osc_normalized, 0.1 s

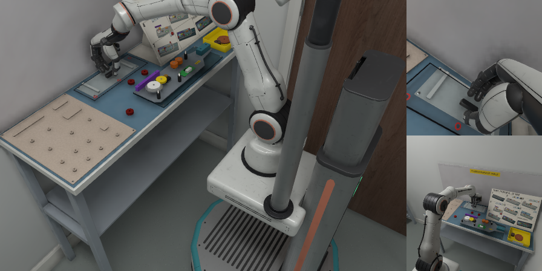R 749 18 39, -2 0 -100, 100 -1 -2, 32, tips 21 40 176, 34 94 178, 9 94 177, -14 57 94, -31 56 85. Base. Camera -232 810 872, 40 -59 -70, -83 -56 0

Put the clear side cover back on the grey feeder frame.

[-0.002, 0.000, -0.021, 0.000, 0.000, 0.000, 0.53, 0.000, 0.000, 0.000, 0.000, 0.000, 0.000, 0.000, 0.000, 0.000, 0.000, 0.000, 0.000, 0.000, 0.000, 0.000, 0.000, 0.000, 0.000]
